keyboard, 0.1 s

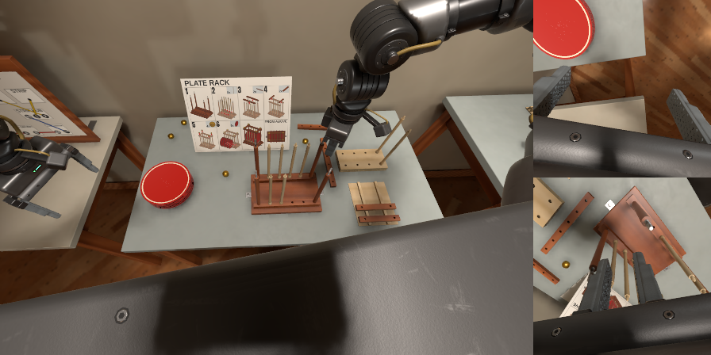R 177 475 356, 0 100 0, -46 0 -89, 26. L -439 439 210, 0 100 0, -33 0 -94, 110. Base. Head -11 61. Camera 1573, 0 88 48, 100 0 0

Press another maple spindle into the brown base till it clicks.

R> d17 f2 w8
